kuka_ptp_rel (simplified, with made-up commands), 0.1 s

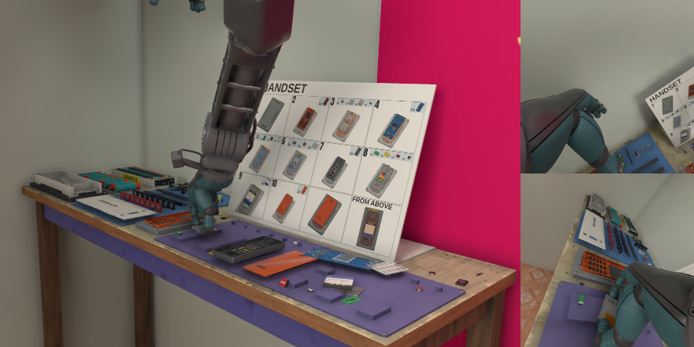R joints 18 67 -83 110 47 -12 -15, 249 -217 4, 0 1 -100, 39 92 1, 24, tips 16 19 107, 17 73 108, 7 44 69, -10 40 61. L joints 102 20 -88 133 68 -101 111, 340 -21 445, 0 0 -100, -100 0 0, 96, tips 15 12 123, 21 -106 124, 4 -106 125, -13 -107 122. Torso joints 561. Base. Camera -343 -997 296, 68 71 -18, 73 -69 2

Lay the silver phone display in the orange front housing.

R: PTP_REL {A1 -0.19, A2 0.84, A3 0.59, A4 1.37, A5 -0.35, A6 -0.63, A7 0.56}
R: GRIP(9.4)
